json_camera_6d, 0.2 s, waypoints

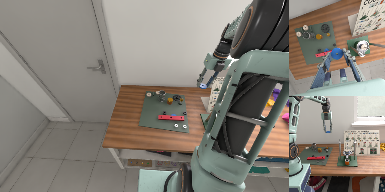R 358 -75 659, 0 64 77, 100 6 -6, 45. Base. Camera 737, 0 -70 -71
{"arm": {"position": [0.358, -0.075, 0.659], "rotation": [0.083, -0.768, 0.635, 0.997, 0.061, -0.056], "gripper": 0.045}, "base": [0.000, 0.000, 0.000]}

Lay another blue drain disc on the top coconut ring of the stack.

{"arm": {"position": [0.415, -0.055, 0.644], "rotation": [0.091, -0.763, 0.640, 0.996, 0.061, -0.069], "gripper": 0.041}, "base": [0.000, 0.000, 0.000]}
